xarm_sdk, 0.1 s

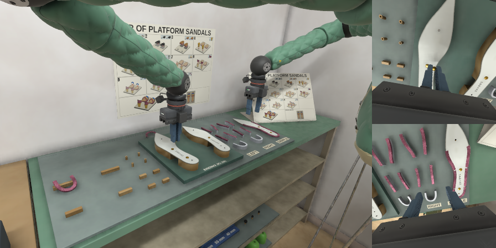R 571 -324 132, 0 1 -100, -19 -98 -1, 58. L 671 99 92, 0 0 -100, -20 -98 0, 9. Camera 172 621 441, 61 -70 -37, -74 -67 4
right.set_servo_cartesian([570.8, -324.1, 131.6, -179.7, 0.1, -10.9])
right.set_gripper_position(449)
left.set_servo_cartesian([671.5, 99.2, 92.1, -179.8, -0.1, -11.3])
left.set_gripper_position(68)

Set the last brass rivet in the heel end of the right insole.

right.set_servo_cartesian([570.3, -324.4, 130.9, -179.7, 0.2, -10.9])
left.set_servo_cartesian([634.3, 55.5, 90.8, -179.9, 0.1, -11.3])
left.set_gripper_position(0)
